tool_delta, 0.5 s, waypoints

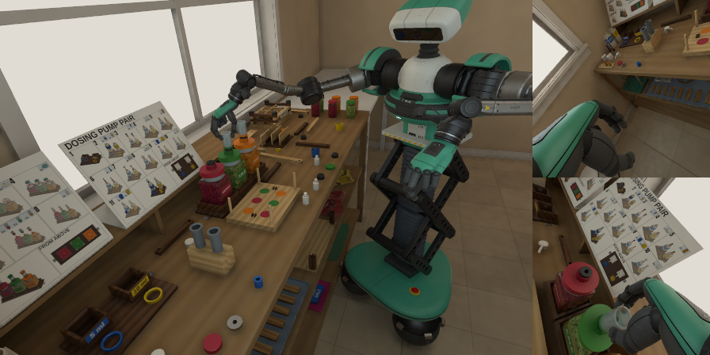R -199 428 1131, -1 100 1, -98 -1 -21, 28, tips 15 24 124, 24 66 125, 6 67 125, -10 43 56, -22 42 51. L 349 464 694, 0 100 1, 85 -1 52, 38, tips 15 -20 125, 24 -73 125, 7 -73 126, -10 -40 66, -21 -39 60. Base. Camera 670, -5 48 87, 99 10 0

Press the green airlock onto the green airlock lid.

R500501515501500500485t503525493i498487496m500487495r499500500l500500500 L500499501500500500501t500500500i500500500m500500500r500500500l500500500 B500500500
